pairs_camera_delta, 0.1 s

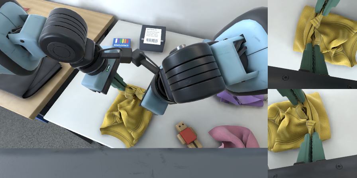R 40 17 393, -21 18 96, 47 -84 26, 3. L -38 -9 407, 41 41 82, -33 90 -28, 3. Base. Head 0 58. Camera 1252, 0 -52 -85

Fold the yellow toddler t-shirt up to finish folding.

R: position x=-8 y=+21 z=+0 rotation rx=-0.2 ry=+0.0 rz=+0.0 grip=-1 | L: position x=-8 y=+21 z=+0 rotation rx=-0.1 ry=+0.0 rz=+0.1 grip=-1 | base forward=+0 left=+0 turn_left=+0.0
